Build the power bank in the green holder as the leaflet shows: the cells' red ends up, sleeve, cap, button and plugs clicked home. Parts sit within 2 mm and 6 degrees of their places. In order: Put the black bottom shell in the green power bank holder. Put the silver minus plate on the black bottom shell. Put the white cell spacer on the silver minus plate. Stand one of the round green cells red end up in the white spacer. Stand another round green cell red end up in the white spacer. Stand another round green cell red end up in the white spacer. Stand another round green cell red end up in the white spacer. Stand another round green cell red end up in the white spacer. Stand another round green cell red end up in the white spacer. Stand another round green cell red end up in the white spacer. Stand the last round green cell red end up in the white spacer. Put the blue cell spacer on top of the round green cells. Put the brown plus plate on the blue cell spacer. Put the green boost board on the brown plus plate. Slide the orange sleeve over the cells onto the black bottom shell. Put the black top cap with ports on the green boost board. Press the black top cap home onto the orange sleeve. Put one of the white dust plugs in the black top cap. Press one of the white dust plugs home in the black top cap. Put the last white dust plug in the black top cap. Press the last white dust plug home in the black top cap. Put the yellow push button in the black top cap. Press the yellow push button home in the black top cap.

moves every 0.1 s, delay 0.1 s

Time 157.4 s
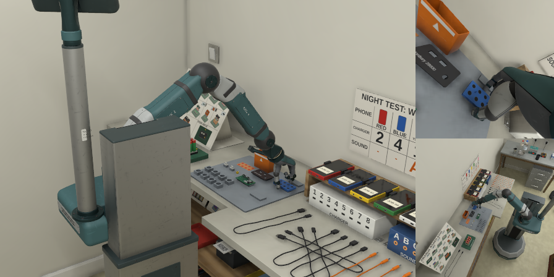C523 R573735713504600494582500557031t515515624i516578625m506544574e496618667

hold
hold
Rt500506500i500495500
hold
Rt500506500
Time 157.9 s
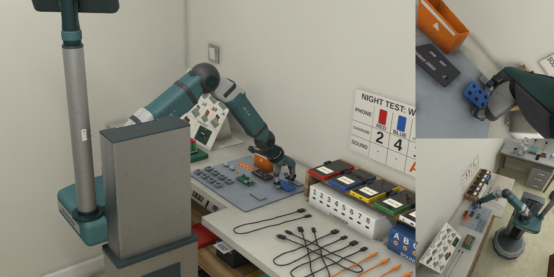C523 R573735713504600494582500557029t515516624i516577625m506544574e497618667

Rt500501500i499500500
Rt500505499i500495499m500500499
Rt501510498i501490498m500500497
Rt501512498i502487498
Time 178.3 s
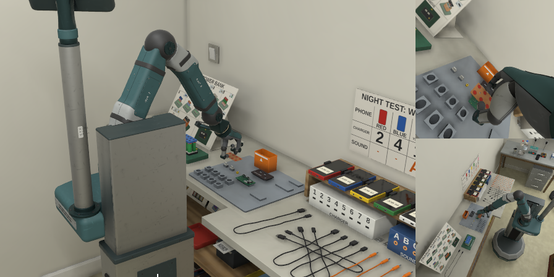C523 R522713726502600501573498569019t517523607i517570608m506544566e463592666

hold
hold
R500500500
hold
B502500500
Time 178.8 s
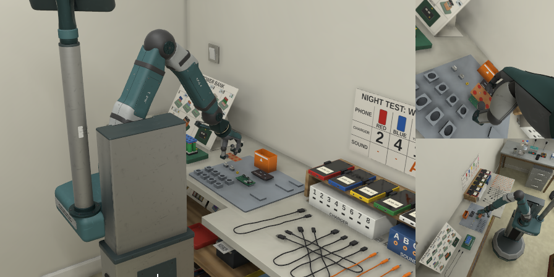C523 R522713725501600500573499568019t517523607i517570608m506544566e462592665

B510500500
B521500500
B533500500
B543500500
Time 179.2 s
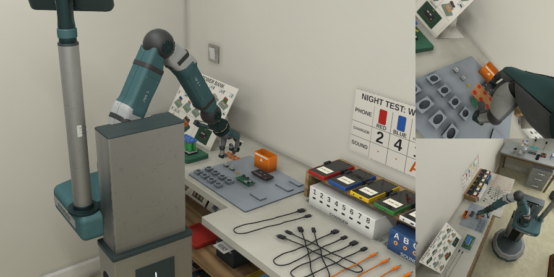C523 R520713728501600500573499568019t517523607i517570608m506544566e460592669

B551500500
B558500500
B563500500
B566500500
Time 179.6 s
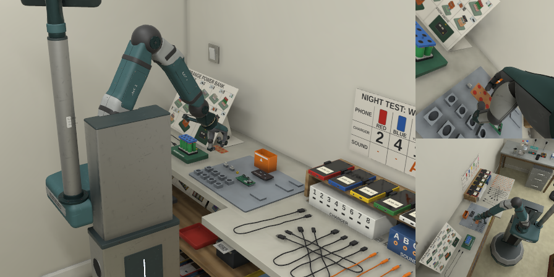C523 R508713746501600500573499568019t517523607i517570608m506544566e448592687

R500500500500500500500 B567500500
B565500500
B563500500
B558500500
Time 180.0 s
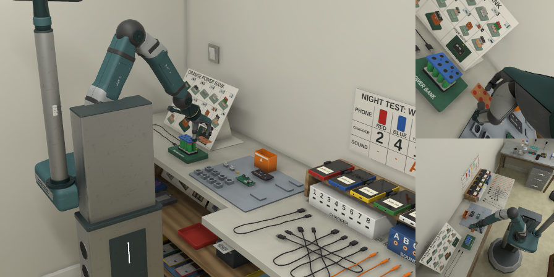C523 R492713770501600500573499568019t517523607i517570608m506544566e432592710

B551500500
B541500500
B532500500
Rt499503499 B521500500
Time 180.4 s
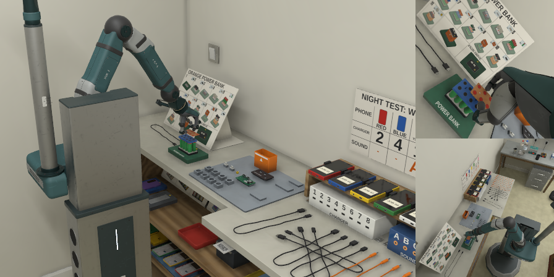C523 R480713789501600500573499568019t517523607i517570608m506544566e420592729

B510500500
hold
hold
hold
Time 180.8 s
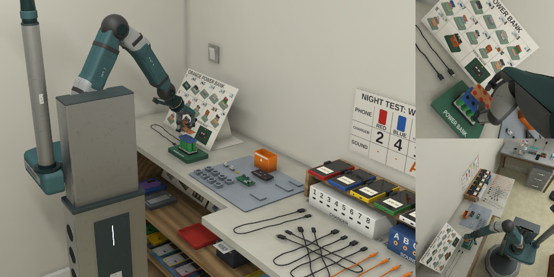C523 R477713793501600500573499568019t516523606i517570608m506544566e417592734

hold
R500509500
R500517500
R500513501
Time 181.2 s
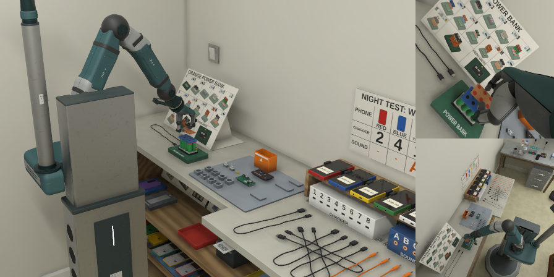C523 R477714793501600500573499568019t516523606i517570608m506544566e418592734

hold
hold
hold
hold
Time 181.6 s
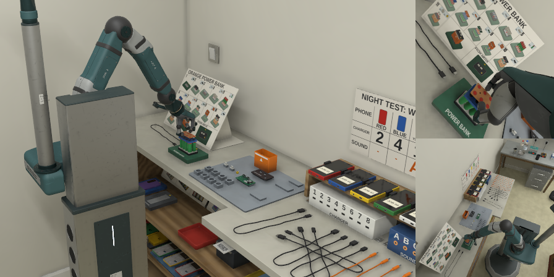C523 R476717793501600500573499568019t516523606i517570608m506544566e419594736

R500501500501501500500
R500502499502502500500
R501503499502503501500
R501503500
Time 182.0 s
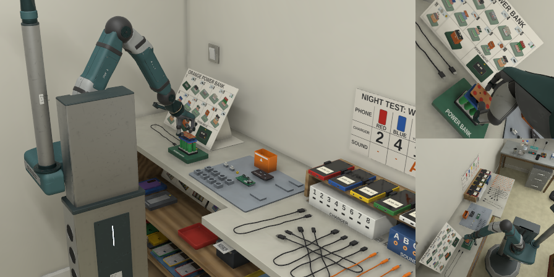C523 R477718793501600501574498567019t516523606i517570608m506544566e420594736

R501504500
R500505500
hold
R500501500
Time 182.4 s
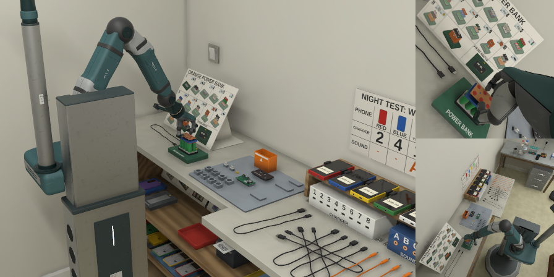C523 R477720793500600502575498566019t516523606i517570608m506544566e421595737

hold
hold
R500502500
R500503500
R500502500
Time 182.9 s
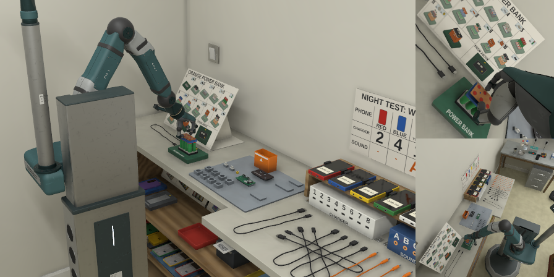C523 R477720793500600502575498566019t516523606i517570608m506544566e421595737

hold
Rt501503500
hold
Rt501502500
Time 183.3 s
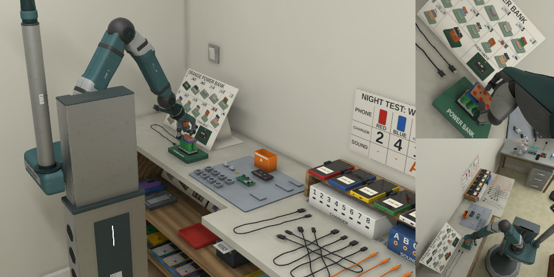C523 R477721793500600502575498566019t516523606i517570608m506544566e421595738

Rt500501500i500499500
Rt499499499i500501500
Rt499497500i500504500
Rt499497500
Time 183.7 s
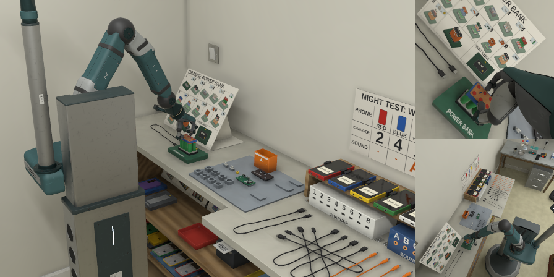C523 R477721793500600502575498566019t517523607i517570608m506544566e421595738

Rt500498500m500500503
Rm500500505
R500495500m500500506
R500490500
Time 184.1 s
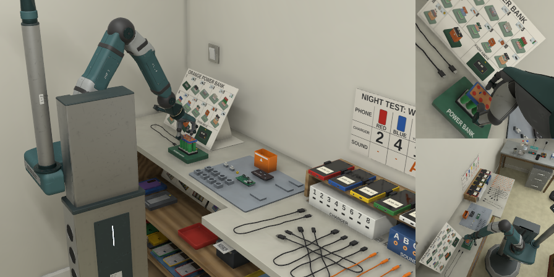C523 R477721793500600502575498566023t516520607i517573608m506544568e421595738

R500489500m500500503
R499490499
R500494500
R500498500
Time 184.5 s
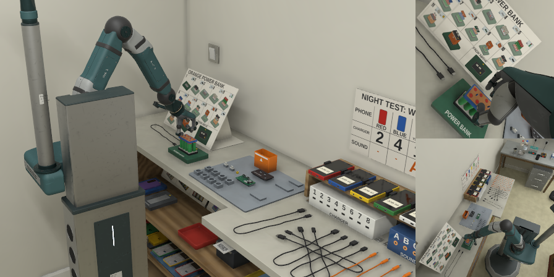C523 R477717793500600502575498566023t516520607i517574608m506544573e419593735

R500500500
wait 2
Rt501498504i499503506
Rt502490513i498513515
Rt501479517i498524516
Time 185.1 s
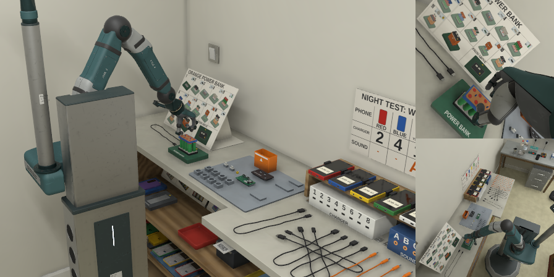C523 R477716793500600502575498566026t517519609i516576612m506544574e419593735

Rt500472512i500526509
Rt501477504
Rt498489499i501507499
Rt498496499
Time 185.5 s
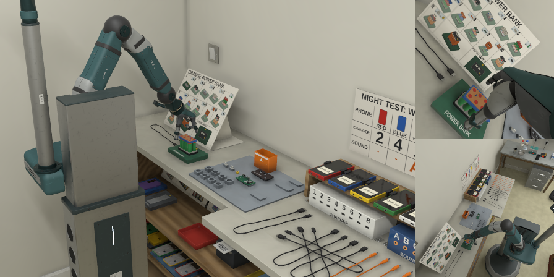C523 R477716793500600502575498566069t518490624i515604624m506544574e419593735

hold
R500498500t499509501i500495502
R502487499500501500500t499516501i500489501
R503475497i500489501
